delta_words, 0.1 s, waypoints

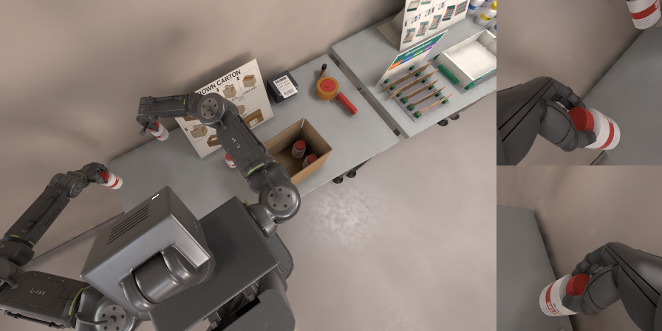R -475 862 471, 7 100 -3, -89 7 45, 30, tips 13 16 104, 18 56 105, 3 62 106, -11 58 103, -23 55 92. L -644 862 261, 2 100 -7, 31 -7 -95, 33, tips 13 -15 104, 18 -59 105, 3 -62 106, -11 -57 102, -23 -55 92. Base. Camera 1061, -7 95 32, 100 8 0

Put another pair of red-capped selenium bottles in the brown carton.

R up 2 tipaway 0 close 15t499516497i499494498m501491497r501496499l500500500 L up 3 close 15t500478495i499512497m501512496r501503499l500500500 B500501500
